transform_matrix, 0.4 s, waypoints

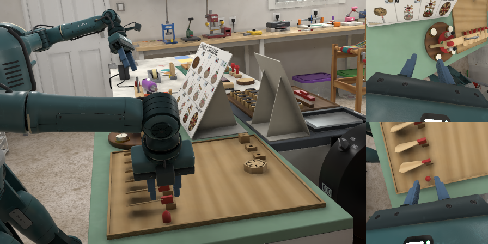R 471 -430 82, 0 47 -88, 100 -1 0, 36. L 434 381 212, 25 -51 -82, -44 -82 37, 48. Base. Camera 429 -1167 450, 12 95 -29, 99 -14 -8
right matrix: 0.007 1.000 0.004 0.471 0.883 -0.008 0.469 -0.430 0.469 0.000 -0.883 0.082; gripper: 0.036
left matrix: 0.863 -0.442 0.246 0.434 -0.273 -0.816 -0.509 0.381 0.425 0.372 -0.825 0.212; gripper: 0.048
base: 0.000 0.000 0.000

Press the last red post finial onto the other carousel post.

right matrix: 0.005 1.000 0.003 0.472 0.885 -0.006 0.466 -0.435 0.466 0.000 -0.885 0.067
left matrix: 0.863 -0.442 0.246 0.433 -0.273 -0.816 -0.509 0.382 0.426 0.372 -0.825 0.213
